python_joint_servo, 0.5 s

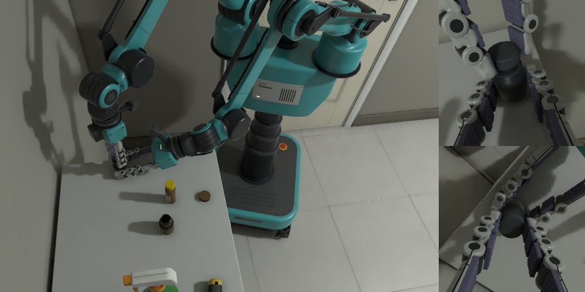R joints 25 39 126 0 89 -165, 570 -427 72, 0 -1 -100, 64 77 0, 29. L joints -40 65 149 52 37 122, 568 -423 21, 31 -87 -38, -94 -33 0, 33. Torso joints 254. Camera 1112 -101 934, -59 -5 -80, -17 98 6
right.servo_j([0.430, 0.689, 2.204, -0.004, 1.562, -2.875])
right.gripper.move(0.029)
left.servo_j([-0.690, 1.140, 2.596, 0.907, 0.649, 2.125])
left.gripper.move(0.033)
torso.move(0.254)

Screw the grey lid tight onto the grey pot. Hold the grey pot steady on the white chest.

right.servo_j([0.430, 0.696, 2.209, -0.002, 1.564, -2.797])
right.gripper.move(0.000)
left.gripper.move(0.024)
